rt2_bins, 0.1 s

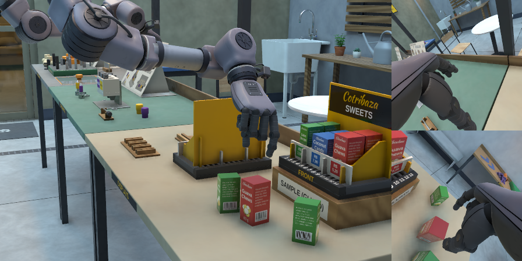R 338 -683 168, -10 2 -99, -28 -96 1, 40, tips 15 9 124, 24 84 126, 5 44 74, -11 40 66, -27 37 59. L 687 99 252, 23 -4 -97, -83 -54 -17, 96, tips 15 12 123, 26 -105 124, 5 -106 125, -16 -106 122, -40 -102 103. Base. Camera -436 -1341 460, 65 72 -25, 74 -67 1

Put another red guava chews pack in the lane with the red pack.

0 127 127 120 128 128 127 147 128 128 128 128 128 128 128 128 128 128 128 128 128 128 128 128 128 128 128 128 128 0 128 128 128 128 128 128 128 128 128 128 128 128 128 128 128 128 128 128
